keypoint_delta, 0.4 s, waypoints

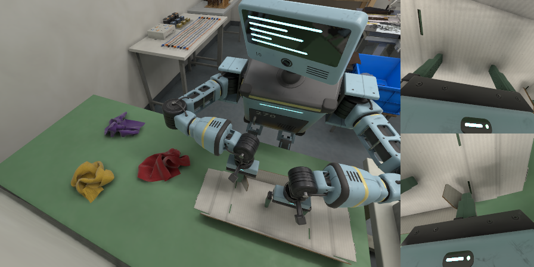R 126 703 389, -1 100 0, -94 -1 34, 0. L 278 736 276, 0 100 0, -94 0 33, 109. Base. Camera 751, -4 73 68, 100 5 0

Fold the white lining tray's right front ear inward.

R491476503501499502501499502 L499509499499501502507498499 B500500500
